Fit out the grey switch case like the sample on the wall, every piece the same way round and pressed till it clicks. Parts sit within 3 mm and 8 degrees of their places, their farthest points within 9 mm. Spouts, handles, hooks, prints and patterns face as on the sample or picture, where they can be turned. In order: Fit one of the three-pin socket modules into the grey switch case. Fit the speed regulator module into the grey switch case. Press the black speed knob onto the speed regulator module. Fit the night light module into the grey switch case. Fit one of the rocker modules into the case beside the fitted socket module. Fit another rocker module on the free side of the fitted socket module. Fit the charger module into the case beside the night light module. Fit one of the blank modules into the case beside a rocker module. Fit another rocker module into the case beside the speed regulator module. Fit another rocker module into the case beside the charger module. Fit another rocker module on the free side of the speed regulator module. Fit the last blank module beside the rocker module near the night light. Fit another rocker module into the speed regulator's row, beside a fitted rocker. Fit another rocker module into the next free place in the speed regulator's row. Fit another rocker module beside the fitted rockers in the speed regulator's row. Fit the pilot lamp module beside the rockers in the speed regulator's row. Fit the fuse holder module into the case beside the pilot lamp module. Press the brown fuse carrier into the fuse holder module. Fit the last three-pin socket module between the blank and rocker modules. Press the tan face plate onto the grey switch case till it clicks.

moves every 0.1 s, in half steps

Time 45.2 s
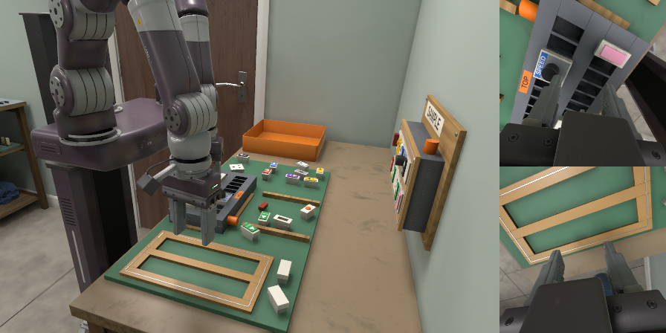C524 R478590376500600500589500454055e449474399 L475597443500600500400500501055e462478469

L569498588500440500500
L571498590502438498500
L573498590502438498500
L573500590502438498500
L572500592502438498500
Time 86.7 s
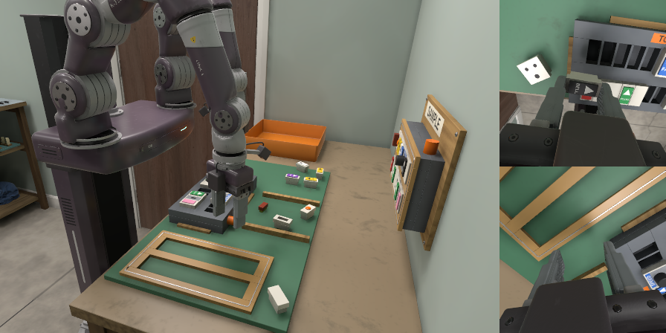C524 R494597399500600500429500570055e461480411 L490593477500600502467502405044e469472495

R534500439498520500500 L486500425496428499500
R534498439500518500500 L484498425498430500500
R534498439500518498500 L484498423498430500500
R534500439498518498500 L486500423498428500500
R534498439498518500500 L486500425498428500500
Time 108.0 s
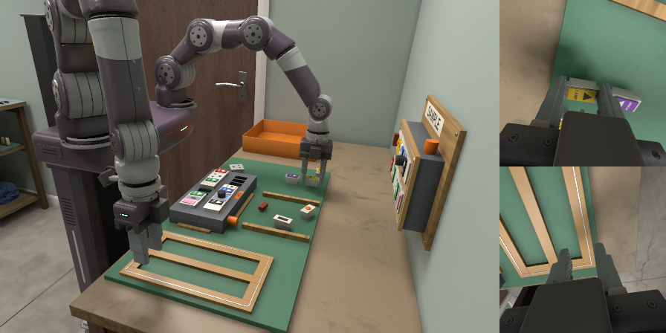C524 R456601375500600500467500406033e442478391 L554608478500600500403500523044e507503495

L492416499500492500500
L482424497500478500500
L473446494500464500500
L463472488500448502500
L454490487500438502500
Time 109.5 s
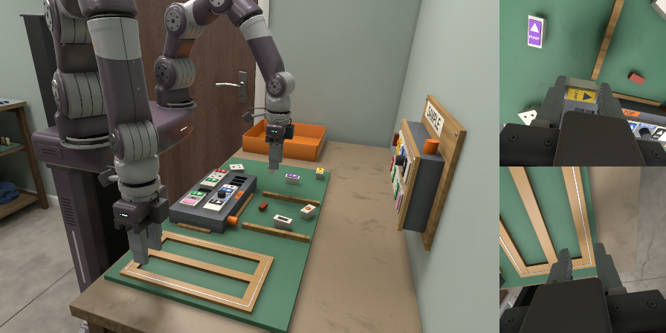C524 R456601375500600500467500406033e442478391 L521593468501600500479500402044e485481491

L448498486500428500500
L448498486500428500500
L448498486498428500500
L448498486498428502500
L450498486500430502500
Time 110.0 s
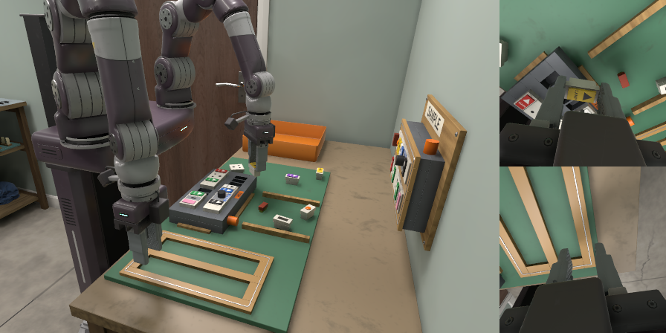C524 R456601375500600500467500406033e442478391 L507593463500600500544500410044e477478489

L450498486500430500500
L450502486498430500500
L450504486498430500500
L455512489500440500500
L465516490500452500500
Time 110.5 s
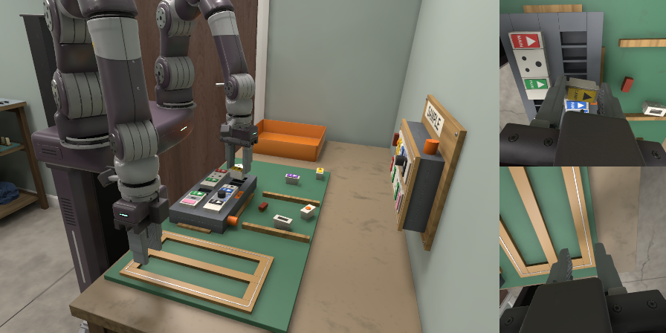C524 R456601375500600500467500406033e442478391 L496594460501600500586500449044e471477486

L477514494498468502500
L488510500498484502500
L496504501500494500500
hold
hold
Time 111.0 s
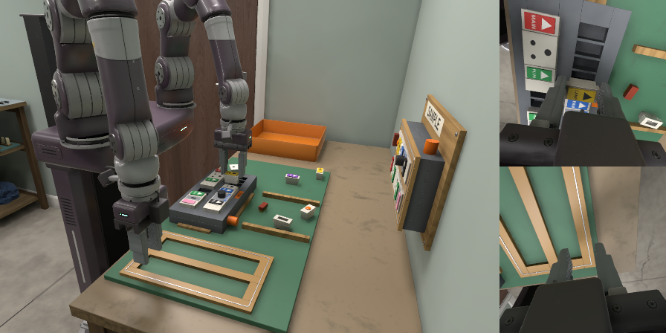C524 R456601375500600500467500406033e442478391 L492597458500600501595500467044e470479484

hold
hold
hold
L499498504
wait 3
L500504502
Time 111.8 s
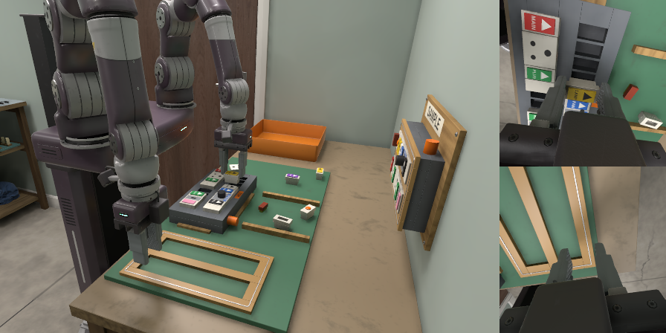C524 R456601375500600500467500406033e442478391 L492597459500600500594500467044e471478484

L501510504
L501514504
L499516504
L500518502498502500500
L500518502
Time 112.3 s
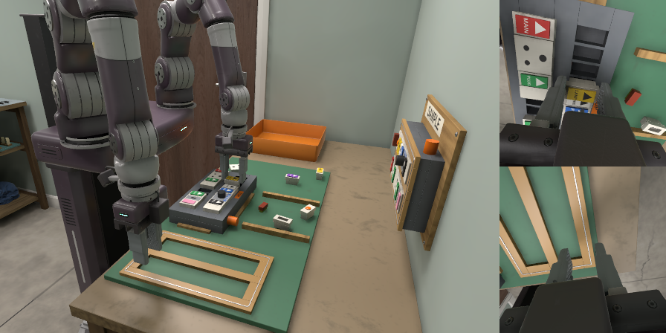C524 R456601375500600500467500406033e442478391 L492601459500600500594500466044e473481482

L498516502
L497518504
L497520504
L499522504
L499524504
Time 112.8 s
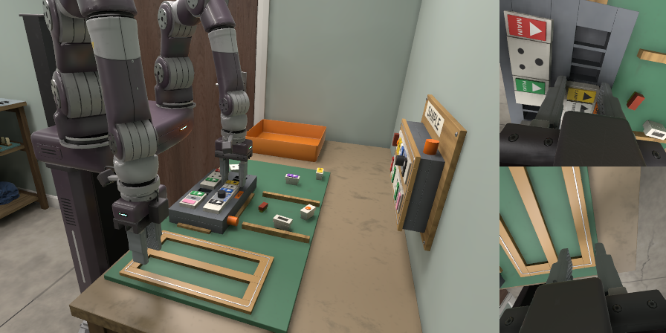C524 R455601375500600500467500406033e442478391 L492604459500600499594500466044e474484481

L497526504
L497522504
L497520504
L497510504
L497500504
L497498504
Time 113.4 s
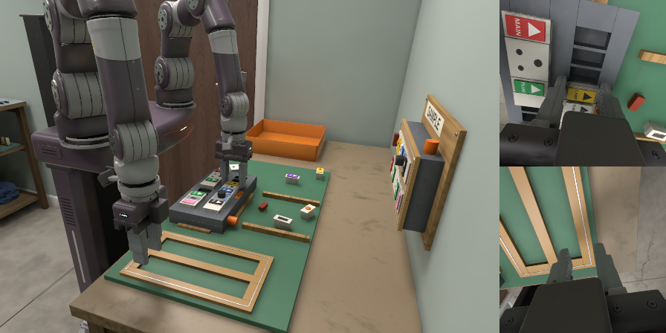C524 R455601375500600500467500406033e442478391 L492605459500600499594499466044e474484481

hold
hold
hold
L497498504502500500511
hold
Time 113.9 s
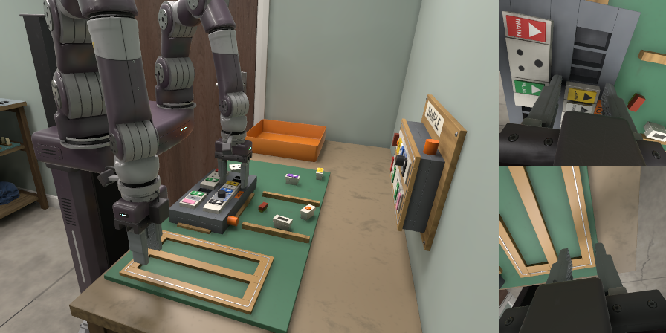C524 R456601375500600500467500406033e442478391 L492605459500600500594500466055e474484480

hold
hold
L500496502
L500486502
L502476502
L511466508500506500500
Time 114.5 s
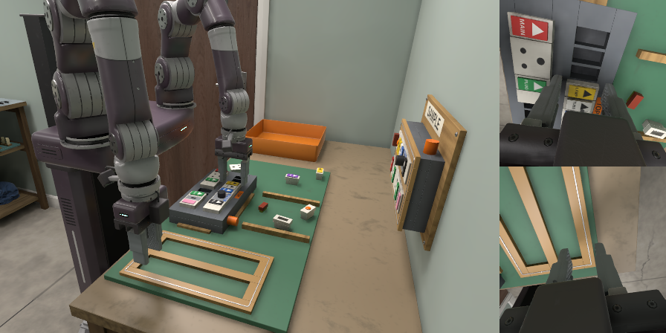C524 R456601375500600500467500406033e442478391 L492602459500600500594500466055e473482482

L524462516500516500500
L546476530500530500500
L568492541500544500500
L583500550500552500500
L593500555500558500500
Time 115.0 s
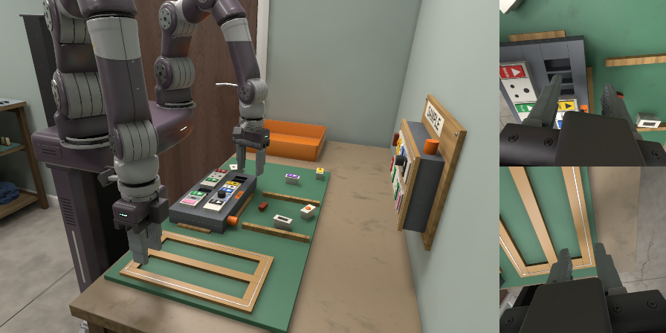C524 R456601375500600500467500406033e442478391 L504597466500600500582500443055e479480489

L596500556502560500500
L596500558502562498500
L594500557500562498500
L594500557500562498500
L596500556500562498500
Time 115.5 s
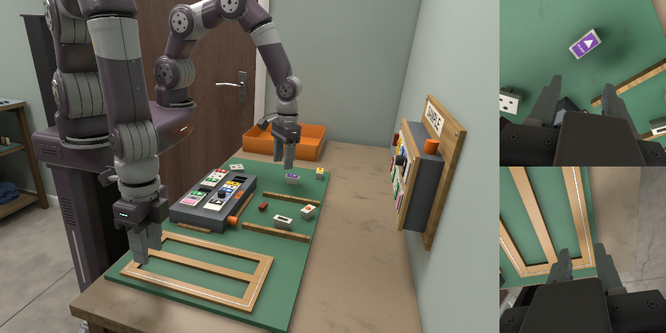C524 R456601375500600500467500406033e442478391 L532597481499600499534500406055e493486498

L596500556500560498500
L596502556502560498500
L593508555502560498500
L580516547500552498500
L565522539500542498500
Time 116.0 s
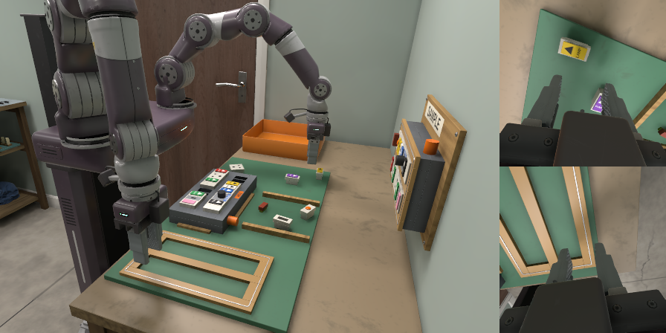C524 R456601375500600500467500406033e442478391 L557599495499600500480499402055e506496506

L541518525500526498500
L520512513500514498500
L507504505
hold
hold
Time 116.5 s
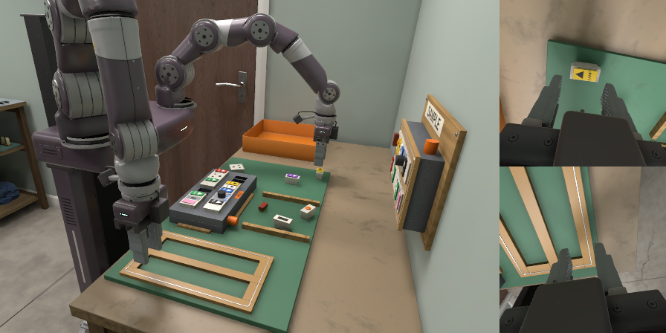C524 R456601375500600500467500406033e442478391 L563602498500600500467500405055e510502507

hold
hold
hold
L498498500
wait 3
L500504500500498500500
L500510498500494500500
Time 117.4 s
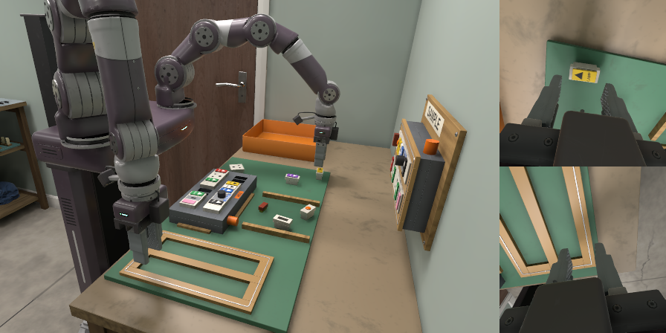C524 R456601375500600500467500406033e442478391 L563602498500600500468500405055e510502507

L500518498500492500500
L500526498500494500500
L500530500
L500530500
L498520502
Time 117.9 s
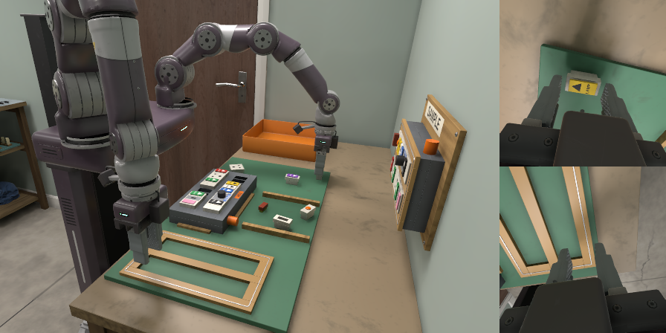C524 R456601375500600500467500406033e442478391 L564610497499600500472500404055e512507507

L498512502500500498460
L498504500500500498460
L498500500500500500490
L500500500500500500490
L500498502500500500490
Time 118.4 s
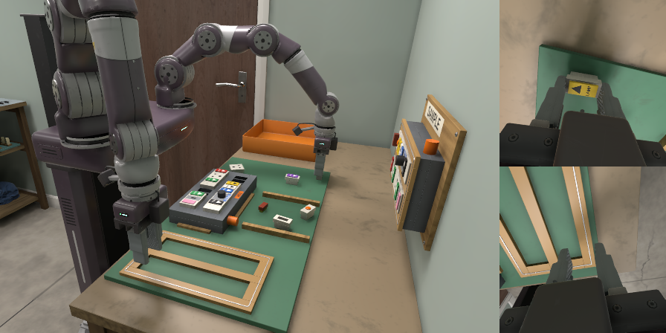C524 R456601375500600500467500406033e442478391 L564611497500600500472500404044e513508506

L500488502
L498472502
L494440499500502500500
L487418494500506500500
L470422485500520500500
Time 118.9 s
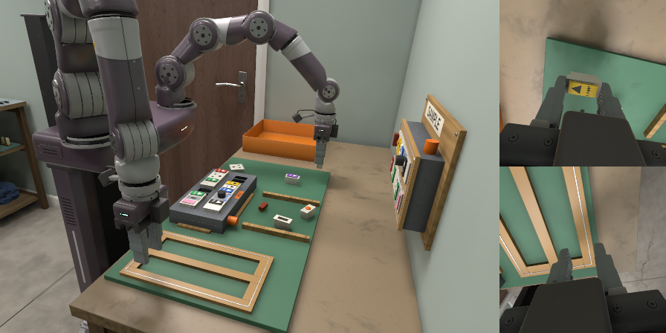C524 R456601375500600500467500406033e442478391 L562598497501600500468500405044e509500507

L447444475500534502500
L423470463500550502500
L406490455500560502500
L398498451500566502500
L396498451500568502500
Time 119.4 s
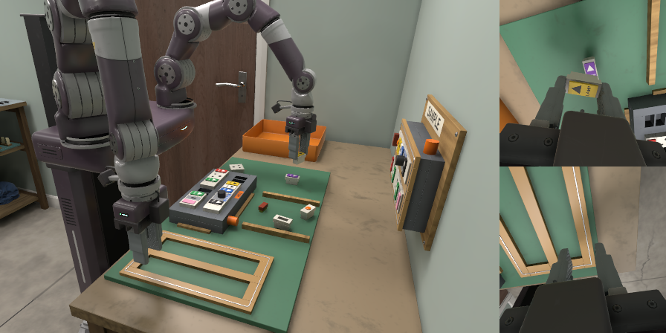C524 R456601375500600500467500406033e442478391 L540593486501600500426501433044e496486502

L394498451500570502500
L394498451500570502500
L394498451499568504500
L396500451499568504500
L397502449500568502500
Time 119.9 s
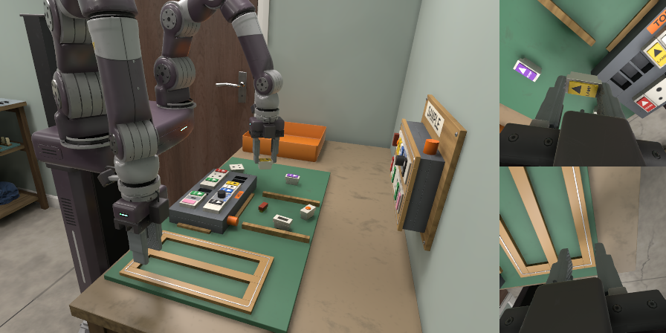C524 R456601375500600500467500406033e442478391 L515593474501600501401501484044e481478494

L398506451500566502500
L411512460498558502500
L428518468497548504500
L453516478500530502500
L475510490500516502500
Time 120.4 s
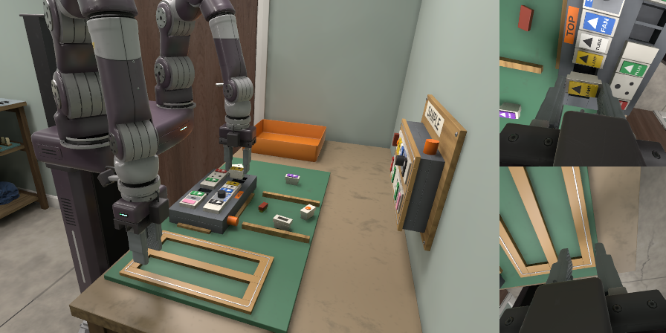C524 R456601375500600500467500406033e442478391 L495596464501600501405500530044e472477487

L488504498
hold
hold
hold
L500504500
L502510498
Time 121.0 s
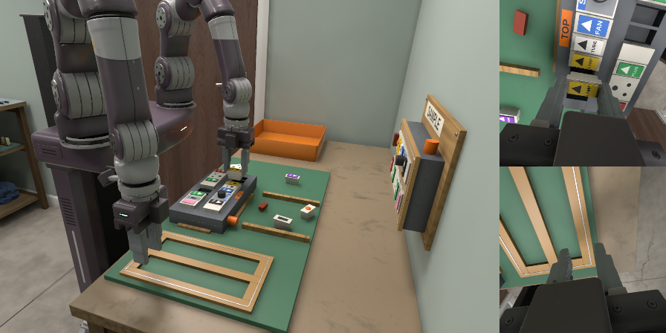C524 R456601375500600500467500406033e442478391 L493597464500600500406500533044e472478486

L502514498
L500516502
L497518504
L498518502
L498518502
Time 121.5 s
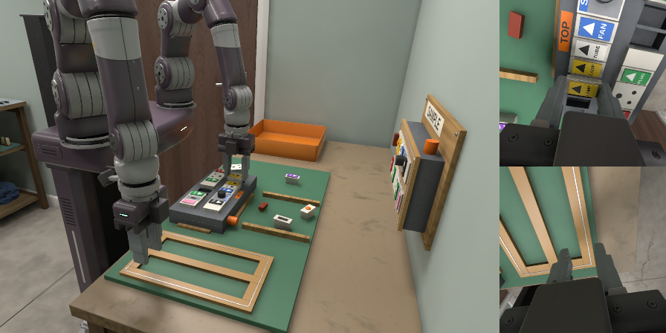C524 R456601375500600500467500406033e442478391 L494602463500600500405500533044e474481484

L498518502
L498520500
L498522500
L498524502
L498522502
